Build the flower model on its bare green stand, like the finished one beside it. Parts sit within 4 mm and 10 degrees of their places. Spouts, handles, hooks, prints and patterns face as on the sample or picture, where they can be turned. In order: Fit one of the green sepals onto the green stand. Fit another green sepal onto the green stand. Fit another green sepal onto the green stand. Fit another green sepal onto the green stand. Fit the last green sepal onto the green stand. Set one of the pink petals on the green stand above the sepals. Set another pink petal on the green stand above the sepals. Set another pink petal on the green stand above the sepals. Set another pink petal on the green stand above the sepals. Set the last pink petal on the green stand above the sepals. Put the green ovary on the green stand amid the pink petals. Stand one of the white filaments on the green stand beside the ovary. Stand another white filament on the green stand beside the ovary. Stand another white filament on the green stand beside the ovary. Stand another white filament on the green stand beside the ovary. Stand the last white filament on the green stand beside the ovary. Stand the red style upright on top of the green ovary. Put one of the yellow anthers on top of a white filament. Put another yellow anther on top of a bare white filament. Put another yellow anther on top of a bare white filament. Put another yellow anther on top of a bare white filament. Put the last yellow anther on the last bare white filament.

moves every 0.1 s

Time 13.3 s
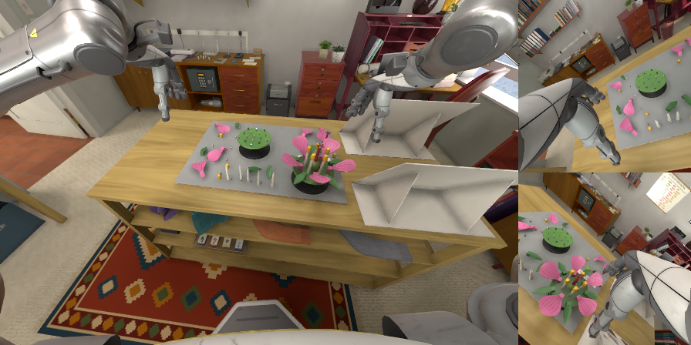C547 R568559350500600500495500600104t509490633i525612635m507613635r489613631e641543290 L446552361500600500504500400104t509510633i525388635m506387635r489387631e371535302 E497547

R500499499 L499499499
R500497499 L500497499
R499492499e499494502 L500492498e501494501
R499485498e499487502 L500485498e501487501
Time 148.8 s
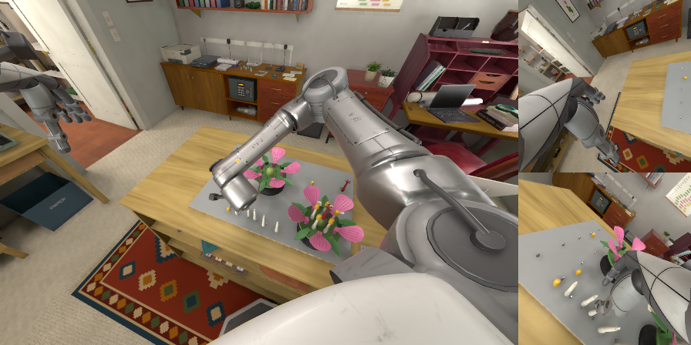C547 R490644345500600500519500598019t515526634i517576635m507547580r489543571e545546359 L402552332500600500541500409104t509510633i525388635m506387635r489387631e355535249 E475547

R501506499
hold
hold
hold
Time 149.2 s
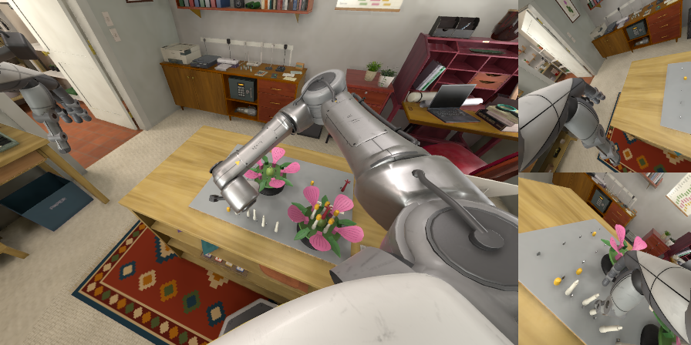C547 R490645345500600500519500598019t515526634i517576635m507547580r489543571e544547359 L402552332500600500541500409104t509510633i525388635m506387635r489387631e354535249 E475547

R501508499t500502500i499498500
R501516499t501504500i500496500
R501519499
R501517499i500496500
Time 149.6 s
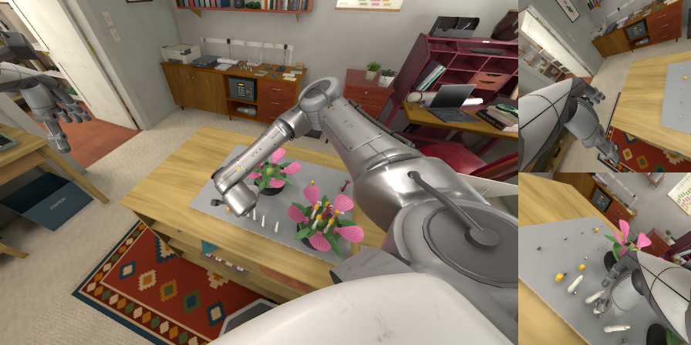C547 R490651345500600500519500598014t515530634i517573635m507547580r489543571e544551359 L402552332500600500541500409104t509510633i525388635m506387635r489387631e354535249 E475547

R501513499t501502500i500496500
R501508499i500496500
Rt500502500i500496500
R501500499t500502500i500496500
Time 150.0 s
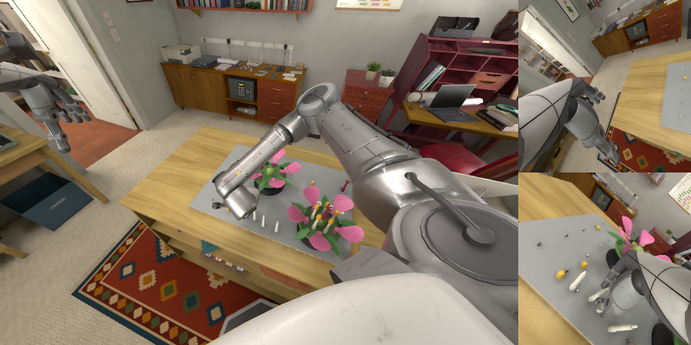C547 R490654345500600500519500598010t515531634i517568635m507547580r489543571e543554358 L402552332500600500541500409104t509510633i525388635m506387635r489387631e354535249 E475547

Rt500503500i500496500
Ri500496500
Rt500503500i500496500
Rt500503501i500495500
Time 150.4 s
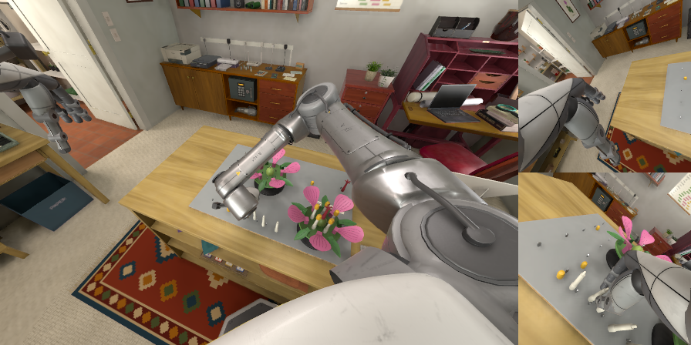C547 R490654345500600500519500598004t516535634i517563636m507547580r489543571e543554358 L402552332500600500541500409104t509510633i525388635m506387635r489387631e354535249 E475547

Ri500495500
Rt501504500i501495500
R501498499t501506500i501495500
R501494499t501506498i501495498
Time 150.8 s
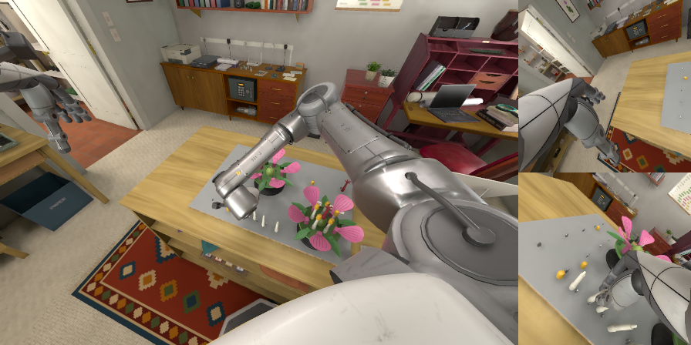C547 R490654345500600500519500598000t516537635i518560637m507547580r489543571e543554358 L402552332500600500541500409104t509510633i525388635m506387635r489387631e354535249 E475547

R501483500t501513495i502486494m500500497r500500497
R501471500t502521492i504479490
R503458503501500500500t502523492i504478490m500500496r500500497e506466500
R505450508502500500500t502523492m500500497r500500497
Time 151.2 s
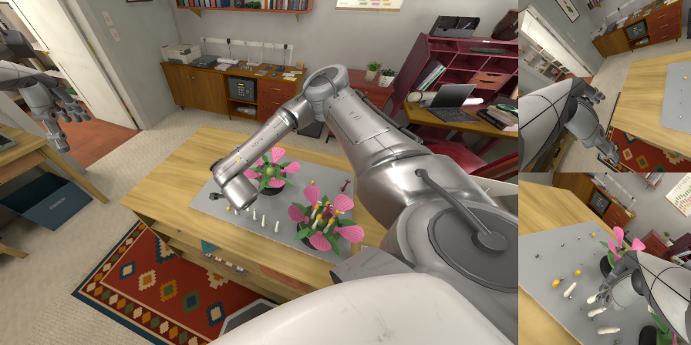C547 R491639346500600501519499598000t517538634i518558635m507547576r489544568e545544359 L402551332500600500541500409104t509510633i525388635m506387635r489387631e354534249 E475547

R508449517502501499500t502522492m500500497r500500497
R512452526502501499500t502522492m500500497r500500497
R516461534502501499500t502522492i503478490m500500497r500501497
R519470540t502522492m500500497r500501497
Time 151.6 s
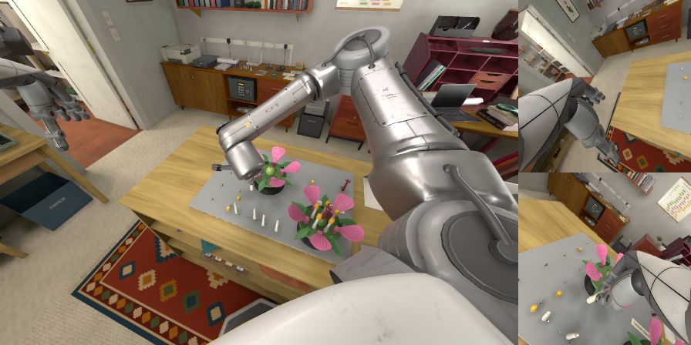C547 R496620359501600504520496598000t517539634i518558635m507547572r489544564e557527357 L402551332500600500541500409104t509510633i525388635m506387635r489387631e355534249 E475547

R521478546502500500500t502522492m500500497r500501497
R521484548503500500500t502522492m500500497
R522491549503501499500t502522492m500501497r500501498
R522496550503501499500t502522492e521498496
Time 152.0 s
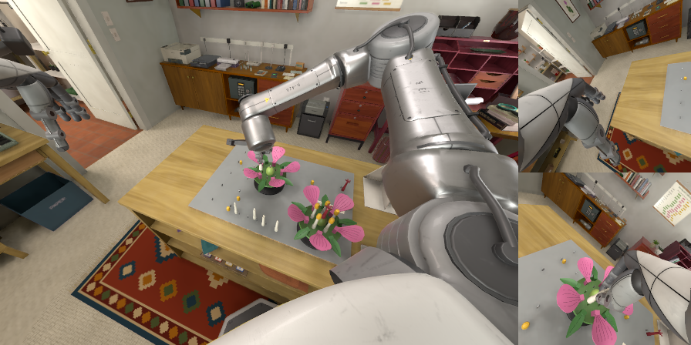C547 R504615377502600506521493598000t517539634i518558635m507548569r489545561e572522353 L402551332500600500541500409104t509510633i525388635m506387635r489387631e354534249 E475547

R521505549503501500500t502522492r500502499e515503498
R519516544t502522492
R515527533503500500500t502522492
R510532521503500500500t502522492
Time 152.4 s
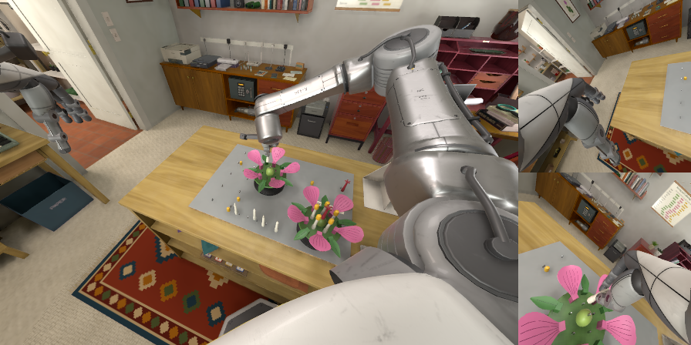C547 R512624397502600510521490597000t517539634i518558635m507548568r489547560e577526352 L402552332500600500541500409104t509510633i525388635m506387635r489387631e354535249 E475547

R504529509t502522492
R501521501t502522492
R500511498t502522492
Rt502522492
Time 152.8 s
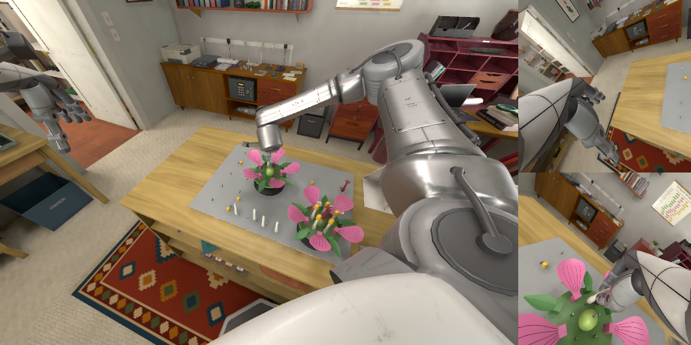C547 R513632399502599510522489597000t517539634i518558635m507548568r489547560e576532354 L402552332500600500541500409104t509510633i525388635m506387635r489387631e354535248 E475547

Rt502522492
Rt502522492
Rt502522492
R500500498499500500500t502522492
R500501498498500500500t502522492
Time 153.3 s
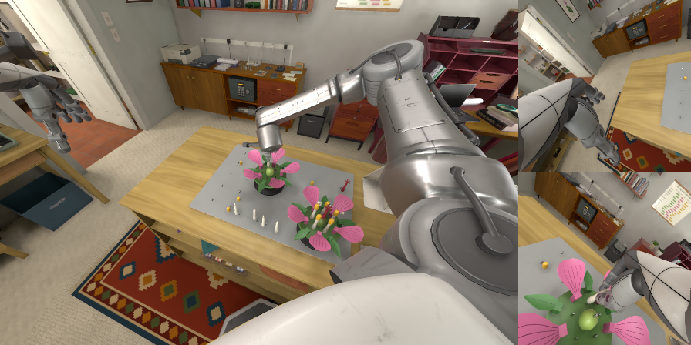C547 R513632399502599510521489597000t517539634i518558635m507548568r489547560e576532354 L402552332500600500541500409104t509510633i525388635m506387635r489387631e354535249 E475547

R500501498t502522492
R500501499t502522492
R500501499t502522492
R500501499t502522492
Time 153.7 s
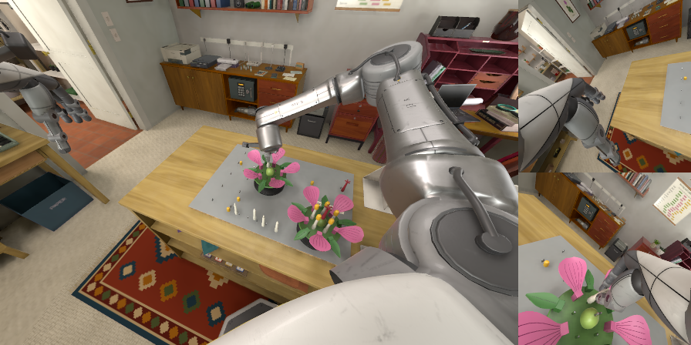C547 R513633398502600509521491597000t517539634i518558635m507548568r489547560e575533354 L402552332500600500541500409104t509510633i525388635m506387635r489387631e354535249 E475547

Rt502522492
R501500499t502522492
R501502499t502522492
R501504499t502522492
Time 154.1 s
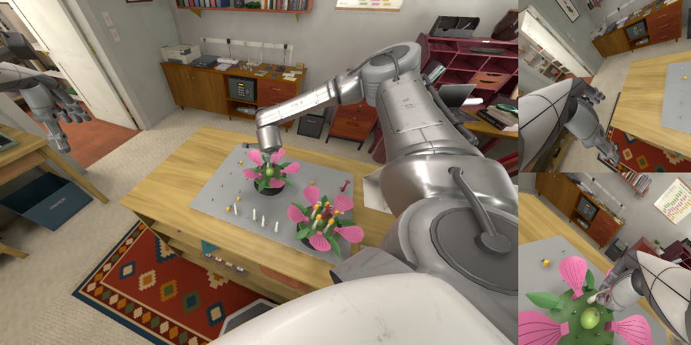C547 R513633398502600509521491597000t517539634i518558635m507548568r489547560e575533354 L402552332500600500541500409104t509510633i525388635m506387635r489387631e354535249 E475547

Rt502522492
R500501498t502522492
Rt502522492
Rt502522492
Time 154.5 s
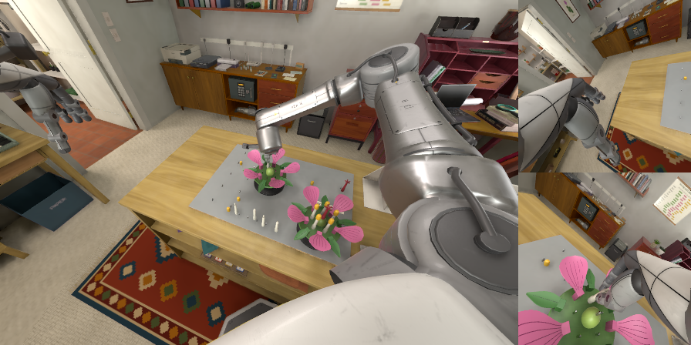C547 R513634398502600509522491597000t517539634i518558635m507548568r489547560e575534355 L402552332500600500541500409104t509510633i525388635m506387635r489387631e354535249 E475547

R501502499499500500500t502525489i505474487
R502505501496500501500t503529488i506471485
R502508503494500502500t503529487i506471484
R502511502495500501500t503529487i506470484
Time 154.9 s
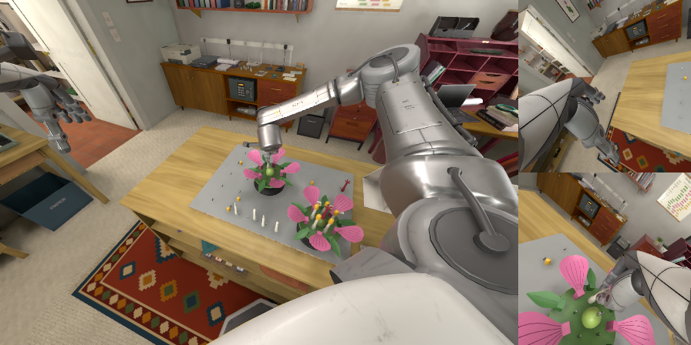C547 R513635399501600504522496598000t517539634i518558635m507548568r489547560e576534355 L402552332500600500541500409104t509510633i525388635m506387635r489387631e354535249 E475547

R502513500t503529487
R502513499t503529487
R502513499t503529487i506471485
Rt503529487
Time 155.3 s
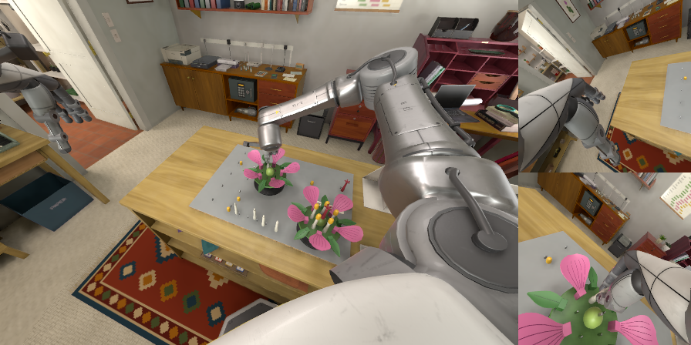C547 R513636400500600503522497598000t517539634i518558635m507548568r489547560e575535356 L401552332500600500541500409104t509510633i525388635m506387635r489387631e354535250 E475547

Rt503529487
R503507498t503529488
R503505498t503529488
R502505498t503529487
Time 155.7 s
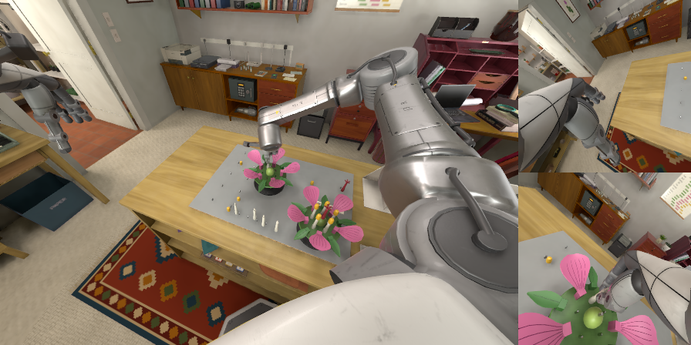C547 R513636400501600503522497598000t517539634i518558635m507548568r489547560e575535355 L401552332500600500541500409104t509510633i525388635m506387635r489387631e354535249 E475547

Rt503530487
Rt503530487
Rt503530487
Rt502523491i504478489
R502503498t501508498i502492497
R502502499t500499500i499500500
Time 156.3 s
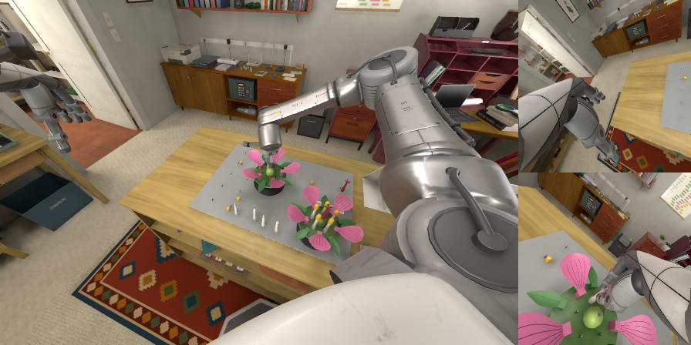C547 R513636400501600503522497598000t517539634i519559635m507548568r489547560e575535355 L402552332500600500541500409104t509510633i525388635m506387635r489387631e354535249 E475547

R501502499i499500500
Rt500499500i499500500
R501501498i500501500
R501500498t500498500i500503500
R501497499t499493500i499509499m500500502r500499503
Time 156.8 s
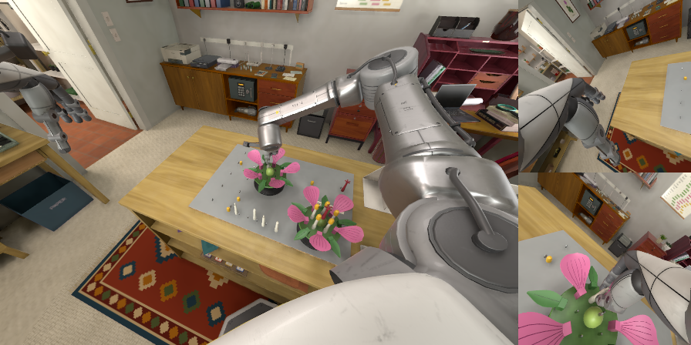C547 R513637399501600502522498598002t516536634i517561636m507548568r489547560e575535355 L402552332500600500541500409104t509510633i525388635m506387635r489387631e354535249 E475547

R501493499t498490500i498514499m500500505r500497507
R501482499t498490500i499513500m500499504r500497507
R500473496t499494500m500499507r500498506
R498471482500502500500t500499500i500502500r500499504
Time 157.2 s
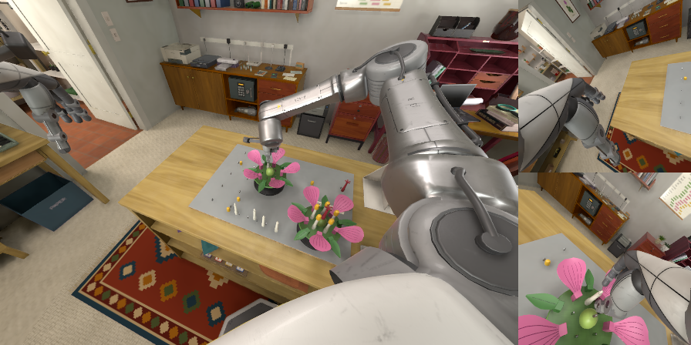C547 R513630399501600502522498598020t514525634i516576635m507547574r489544568e577531353 L402552332500600500541500409104t509510633i525388635m506387635r489387631e354535248 E475547

R497475467500503500500m500500506r500500503e500483497
R495486456500503500500m500500502
R494498449499504500500m500500502
R494505447499504500500
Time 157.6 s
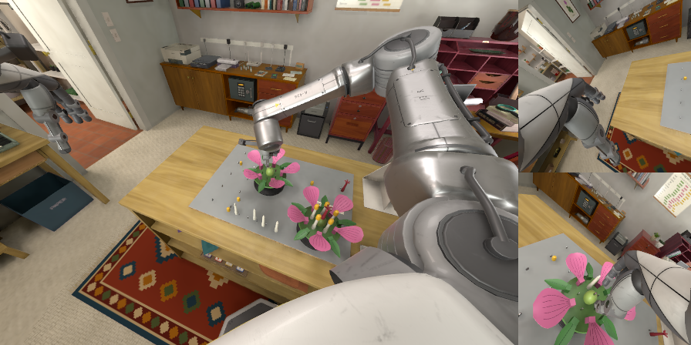C547 R511624382500600503527497596019t515526634i516576635m507547579r489544571e577527353 L402552332500600500541500409104t509510633i525388635m506387635r489387631e354535249 E475547

R494508447499504500500
R495508447498504500500
R495507446498504500500
R495507446499504500500e470511508
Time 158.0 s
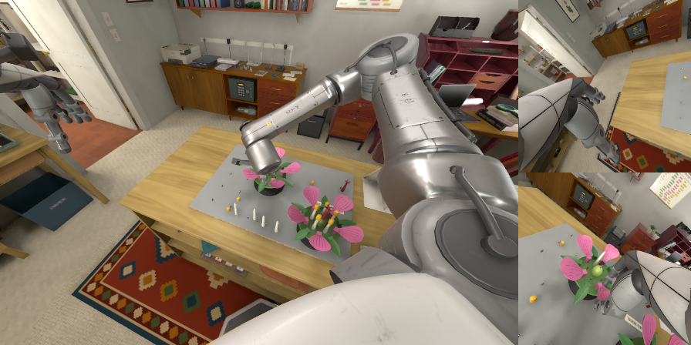C547 R508627360500600501532499595019t515526634i516576635m507547580r489544571e570530355 L402552332500600500541500409104t509510633i525388635m506387635r489387631e354535249 E475547

R494509446499504499500
R494513447499503499500
R495518451499503500500
R497525466499503500500
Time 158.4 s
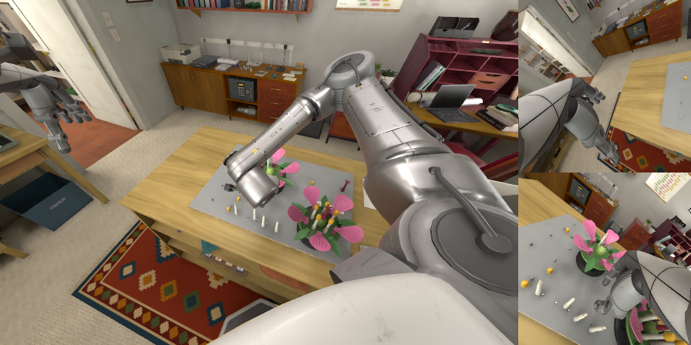C547 R506632339500600501537499593019t515526634i516576635m507547580r489544571e554539359 L402552332500600500541500409104t509510633i525388635m506387635r489387631e354535249 E475547

R499531481
R500528492499501500500
R501520497
R502510499
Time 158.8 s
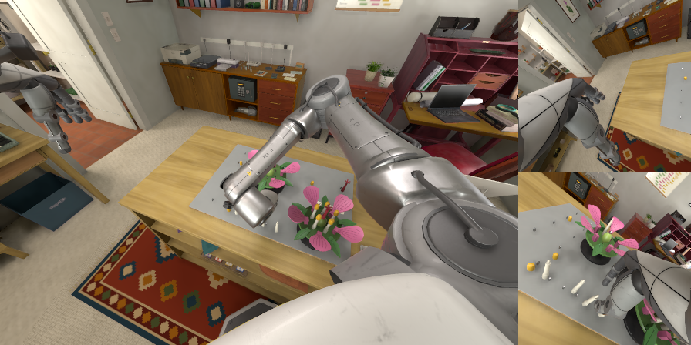C547 R505644333500600500539500592019t515526634i516576635m507547580r489544571e548551359 L402552332500600500541500409104t509510633i525388635m506387635r489387631e354535249 E475547

hold
hold
hold
R501508499t500501500
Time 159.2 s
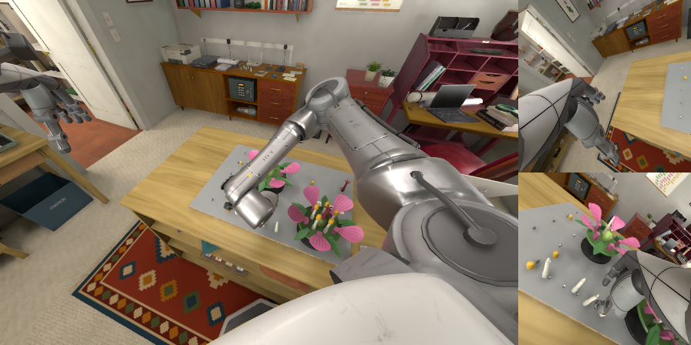C547 R505645334500600500539500592019t515526634i516576635m507547580r489544571e548551359 L402552332500600500541500409104t509510633i525388635m506387635r489387631e354535249 E475547

R502517499t501504500i500497500
R502520499
R502518500t501504500i500496500
R501513499t501503500i500496500
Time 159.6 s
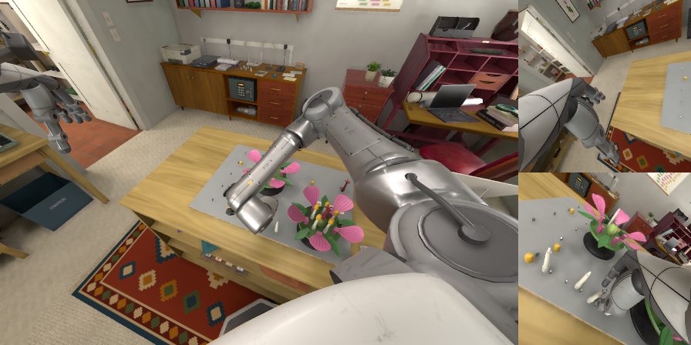C547 R506653334500600500539500592013t515531634i516572635m507547580r489544571e548557358 L402552332500600500541500409104t509510633i525388635m506387635r489387631e354535249 E475547

R501507499t501503500
R501503499t500503500i500496500
Rt500503500i500496500
Rt500503500i500496500
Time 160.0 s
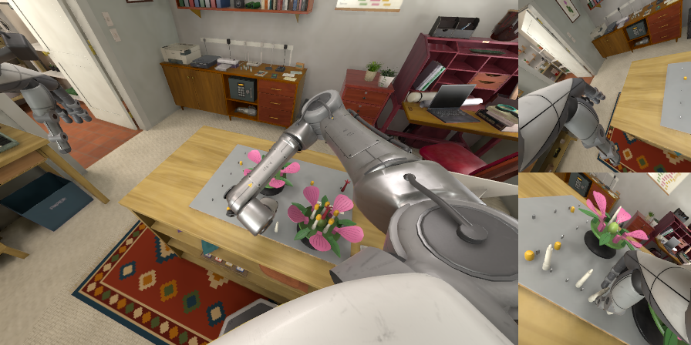C547 R506655334500600500539500592007t516534634i517568635m507547580r489544571e547559358 L402552332500600500541500409104t509510633i525388635m506387635r489387631e354535249 E475547

Rt500503500i500496500
Rt500503500i500496500
Rt500503500i500496500
Rt500503500i500496500
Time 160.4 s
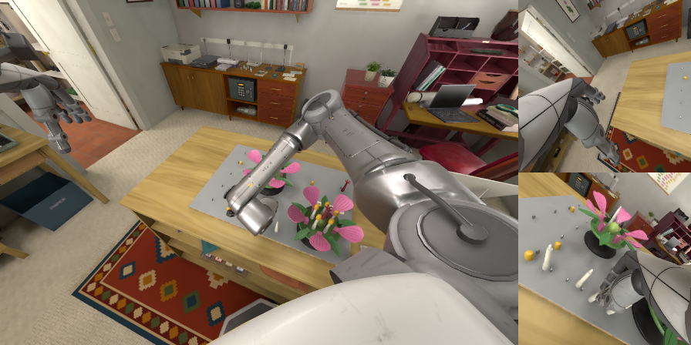C547 R506655334500600500539500592001t516538634i517563635m507547580r489544571e547559358 L402552332500600500541500409104t509510633i525388635m506387635r489387631e354535249 E475547

Rt501503500i501496500
R501498499t501503500i501495500
R501495499t500506498i501493497
R500485500t501515495i502485494m500500497r500500497
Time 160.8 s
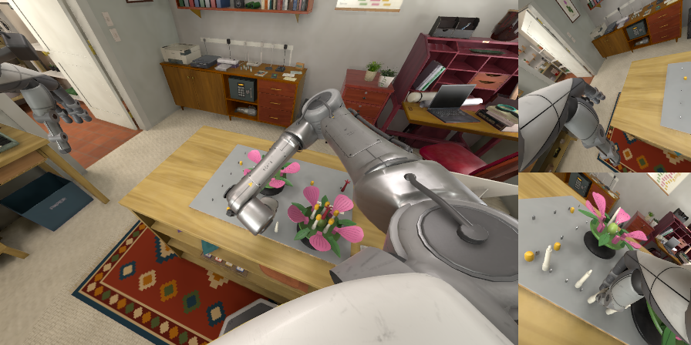C547 R506653333500600500539500592000t517539634i517560635m507547580r489544571e547558358 L402552332500600500541500409104t509510633i525388635m506387635r489387631e354535249 E475547

R500472500t502522491i504479490
R501460501501500499500t502521491i504480491m500500496r500500497
R503453504502501499500t502521492i504479491m500500497r500500497
R504450510t502521492m500500497r500500497
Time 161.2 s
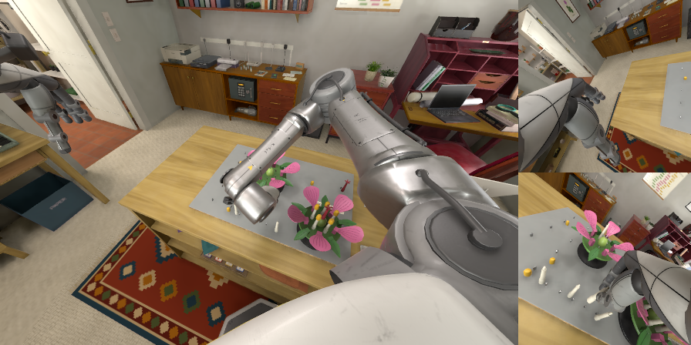C547 R506636335500600502539498592000t517540634i518560635m507547575r489544566e550546359 L402552332500600500541500409104t509510633i525388635m506387635r489387631e354535249 E475547

R506452517501501499500t502521492m500500497r500500497
R508458526502500499500t502521492m500500497r500501497
R509465535502500499500t502521492m500500497r500501497
R511475542502501499500t502521492m500500497r500501497
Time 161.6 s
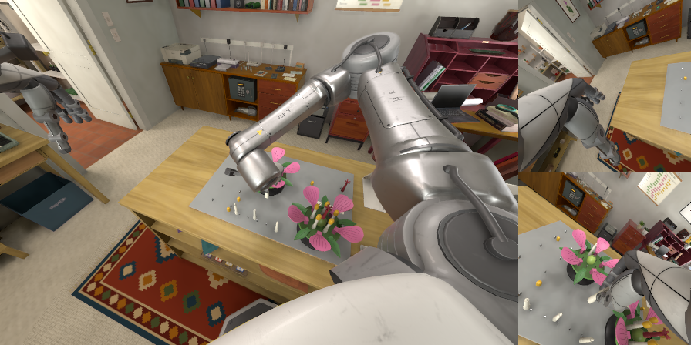C547 R509619348502600504540496592000t517540634i517560635m507547571r489545562e562529357 L402552332500600500541500409104t509510633i525388635m506387635r489387631e354535249 E475547

R513484545t502521492m500500497r500501498
R514492548502500499500t502521492m500501497e529488491
R514498549503500499500t502521492r500502499e523493493
R513503549t502521492
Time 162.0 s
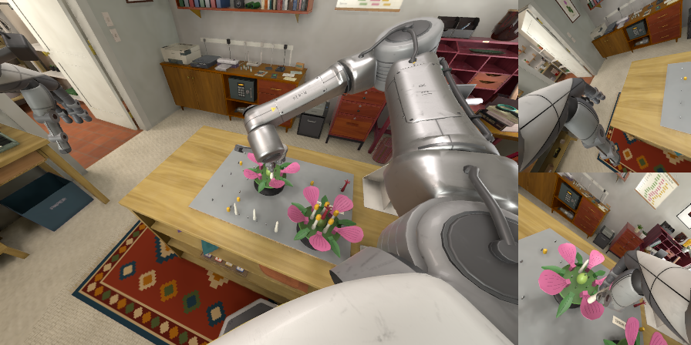C547 R515616369503600506540493591000t517540634i518560635m507548568r489546560e575523353 L402552332500600500541500409104t509510633i525388635m506387635r489387631e354535249 E475547

R513506548502501500500t502521492
R513511547503501500500t502521492
R512516544t502521492
R509523536503500499500t502521492
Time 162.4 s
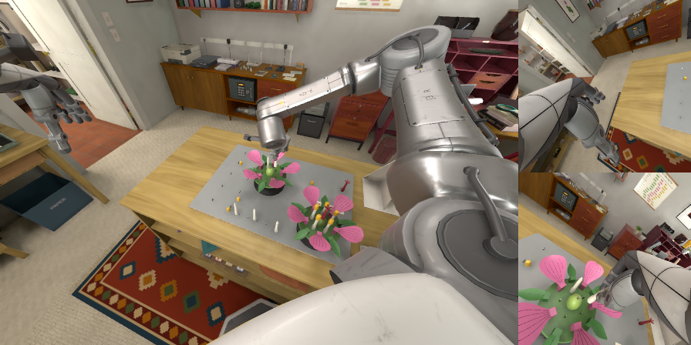C547 R520622389504600508541491591000t517540634i518560635m507548568r489547560e580526351 L402552332500600500541500409104t509510633i525388635m506387635r489387631e354535249 E475547

R507527525t502521492
R503525512502500500500t502521492
R501519503t502521492
R500511499t502521492
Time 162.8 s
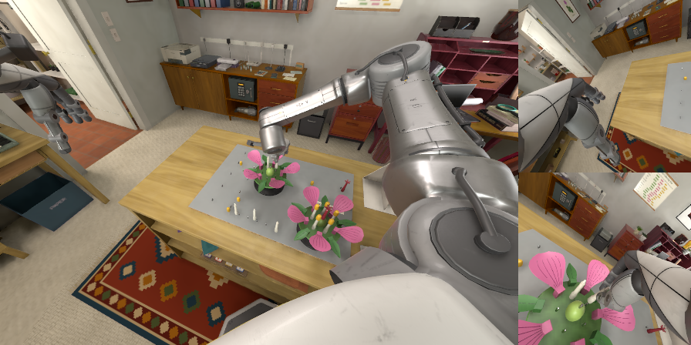C547 R522632394505599510541489590000t517540634i518560635m507548568r489547560e579532353 L402552332500600500541500409104t509510633i525388635m506387635r489387631e354535248 E475547

Rt502521492
Rt502521492
Rt502521492
R500500498t502521492
R500501497t502521492
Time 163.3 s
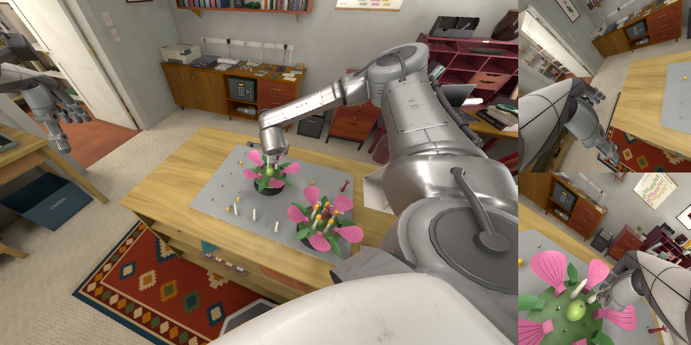C547 R522632394505599510541489590000t517540634i518560635m507548568r489547560e578533353 L402552332500600500541500409104t509510633i525388635m506387635r489387631e354535249 E475547

R500503495t502521492
R500503496t502521492
R500502498t502521492
R500503499t502521492
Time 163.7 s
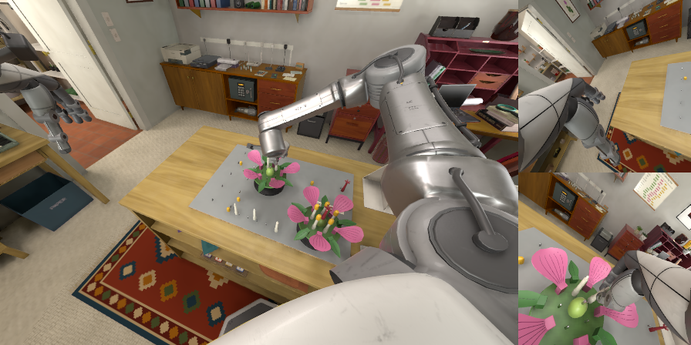C547 R522634393505599510541489590000t517540634i518560635m507548568r489547560e578534354 L402552332500600500541500409104t509510633i525388635m506387635r489387631e354535249 E475547

R501504499t502521492
R501503499t502521492
Rt502521492
Rt503521492
Rt503521492
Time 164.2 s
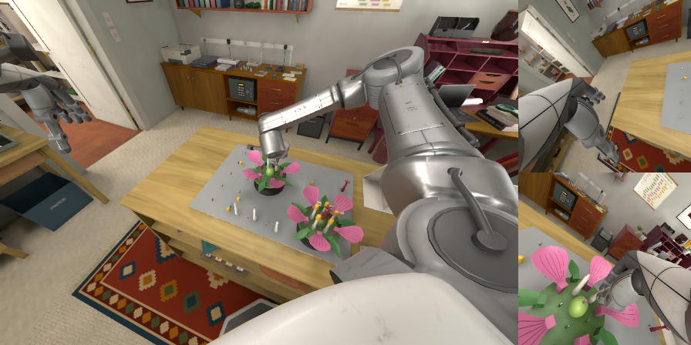C547 R522635394505599510541489590000t517540634i518560635m507548568r489547560e578535354 L402552332500600500541500409104t509510633i525388635m506387635r489387631e354535249 E475547

R500502499499500500500t503524490i505476489
R502505501496500501500t503528488i505472486
R503507503494500503500t504528487
R503510502t504528487
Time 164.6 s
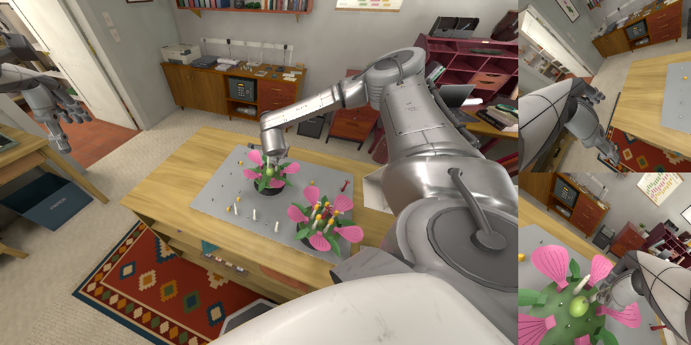C547 R522636394503600506542494591000t517541633i518560635m507548568r489547560e579535354 L402552332500600500541500409104t509510633i525388635m506387635r489387631e354535249 E475547

R502512500t503528487
R502512499t503527488
R501511499499500500500t503527488i505471485
Rt503527488
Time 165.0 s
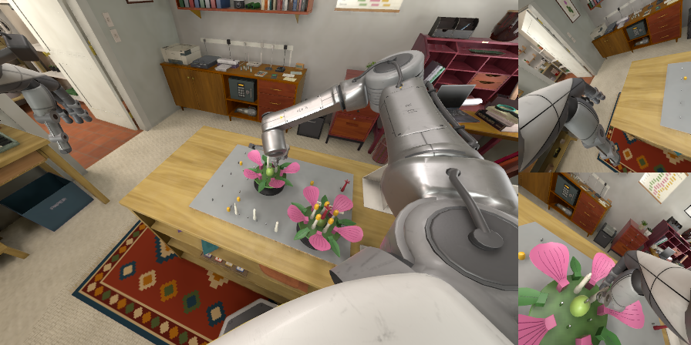C547 R522638395502600505542495591000t517541633i518560635m507548568r489547560e579537354 L401552332500600500541500409104t509510633i525388635m506387635r489387631e354535249 E475547

Rt503527487
R501504498t503528487
R501502498t503528488
R501502499t503528488
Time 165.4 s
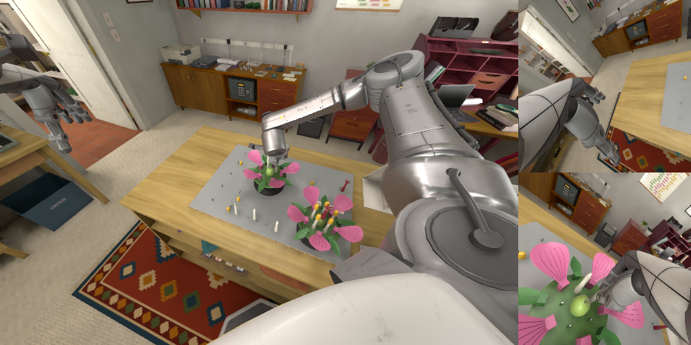C547 R522638395502600504541495591000t517541633i518560635m507548568r489547560e579536354 L401552332500600500541500409104t509510633i525388635m506387635r489387631e354535249 E475547

Rt503528488
Rt503528487
R501502498t503528487
Rt502522491i504478490
R500500499t500507498i501492498
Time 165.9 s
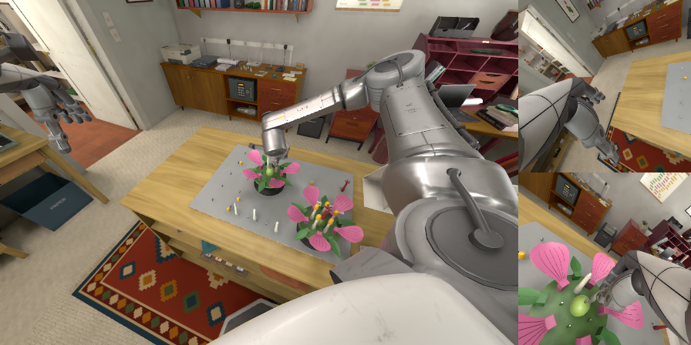C547 R522638395502600504541495591000t517541633i518560635m507548568r489547560e579536354 L402552332500600500541500409104t509510633i525388635m506387635r489387631e354535249 E475547

R500499499t500499500i500501500
hold
Rt500499500
R500499498i500500499
R500498498t500498500i500502500
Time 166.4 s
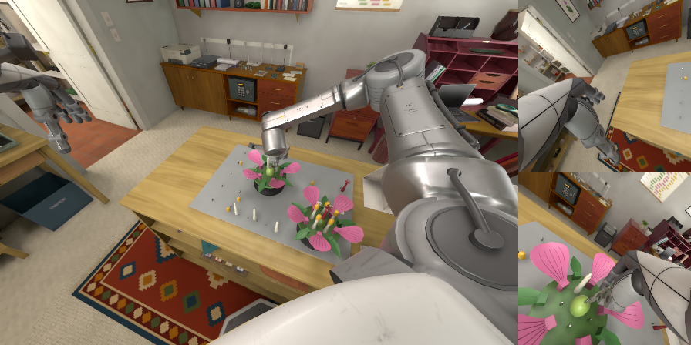C547 R522637394502600504541496591000t517538634i518562635m507548568r489547560e579536354 L402552332500600500541500409104t509510633i525388635m506387635r489387631e354535249 E475547

R500496499t499493500i499507500m500499503r500499503e496498501
R501492499t498490500i498512500m500500505r500497507e497493500
R500483497t498490500i499511500m500497506r500497507e502490498
R499475493500499499500m499499507r500498506e503487497
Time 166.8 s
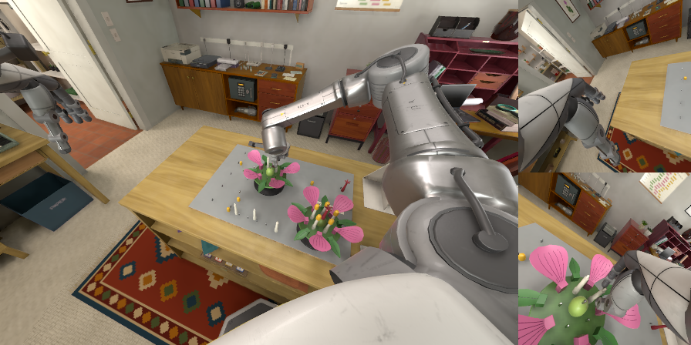C547 R522635394502600504542496591013t515530634i516572635m507548572r489545565e580533353 L402552332500600500541500409104t509510633i525388635m506387635r489387631e354535248 E475547

R498474479499497497500r500499504
R497477464498496495500m500501504r500500503
R496487454498496495500
R494496451498496495500m500501502
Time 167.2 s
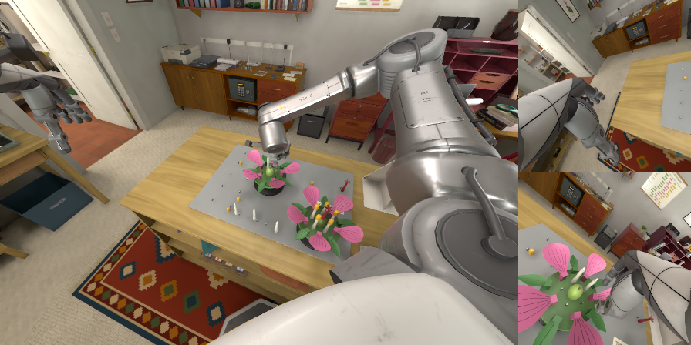C547 R521625381507600503537495593019t515526634i516576635m507546578r489543571e580527352 L402552332500600500541500409104t509510633i525388635m506387635r489387631e354535249 E475547

R494503450497496495500m500501502
R495506450497496495500
R495507450497496495500
R495507450497496495500
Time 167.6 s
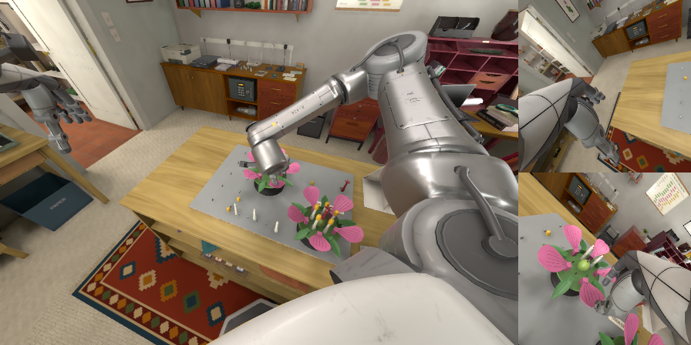C547 R519626363513599501531495595019t515526634i516576635m507547580r489544571e573529354 L402552332500600500541500409104t509510633i525388635m506387635r489387631e354535249 E475547

R495509449497496495500e466512509
R495511450497496496500
R495516452497496496500
R495521456497496495500
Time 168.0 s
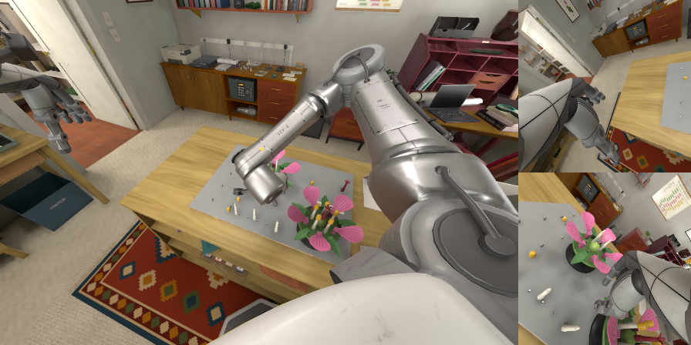C547 R517631342519598498525497597020t515526634i516576635m507547580r489544571e558536358 L402552332500600500541500409104t509510633i525388635m506387635r489387631e354535249 E475547

R496525465497496496500
R498528475497497497500e468525501
R500525486498498498500e472511499
R500517494499498498500
